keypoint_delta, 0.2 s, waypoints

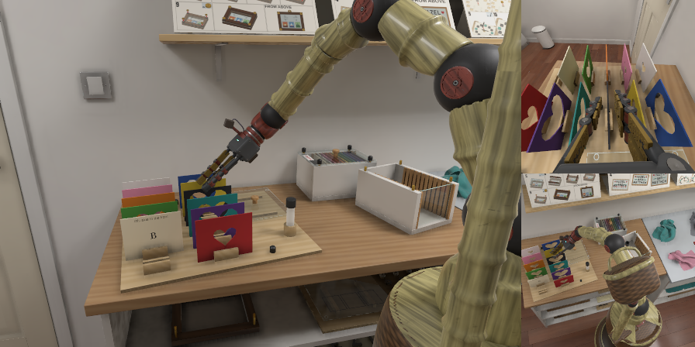R -154 351 934, -70 67 -24, -34 -1 94, 26. Base. Camera 487, 0 32 95, 100 0 0

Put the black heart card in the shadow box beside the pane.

R500510500499500500499500500 B500500500
